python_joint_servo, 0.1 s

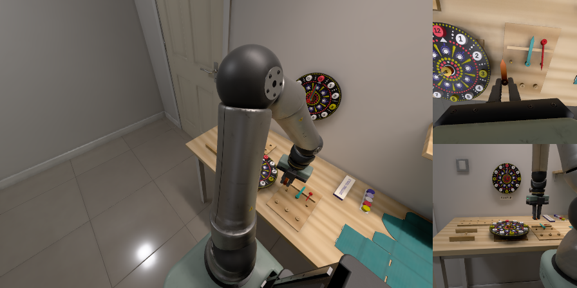R joints 30 19 -62 132 24 43 -30, 64 -345 94, -1 3 -100, -98 -20 0, 14. Torso joints 459. Base. Camera -7 98 672, 53 -46 -72, -66 -76 0
arm.servo_j([0.524, 0.323, -1.085, 2.310, 0.410, 0.748, -0.530])
arm.gripper.move(0.014)
torso.move(0.459)
base.move(0.000, 0.000, 0.000)

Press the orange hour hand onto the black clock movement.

arm.servo_j([0.356, 0.299, -1.129, 2.277, 0.373, 0.799, -0.316])
arm.gripper.move(0.000)
